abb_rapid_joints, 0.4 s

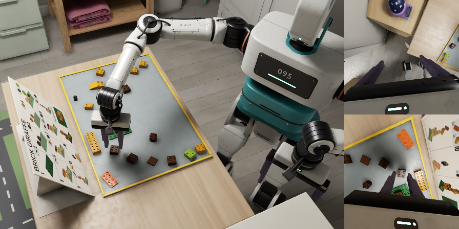R joints 97 52 -113 71 -80 76 -16, 538 -413 57, 0 0 -100, 53 -85 0, 42. L joints 113 36 -92 89 -71 102 -125, 475 180 285, 0 0 -100, 0 -100 0, 128. Torso joints 326. Base. Camera 1082 163 1193, -54 -33 -77, -58 81 6
T_ROB_R: MoveAbsJ [97.0,52.3,-112.6,70.6,-80.0,75.6,-15.6], vmax, fine, tool0;
T_ROB_R: g_MoveTo 41.7;
T_ROB_L: MoveAbsJ [113.2,36.2,-91.6,89.2,-71.1,102.1,-125.1], vmax, fine, tool0;
T_ROB_L: g_MoveTo 128.0;
Set_torso [326.5];
Set_base [0.0,0.0,0.0];

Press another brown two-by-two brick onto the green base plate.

T_ROB_R: MoveAbsJ [96.0,52.3,-112.6,70.4,-80.3,74.6,-15.9], vmax, fine, tool0;
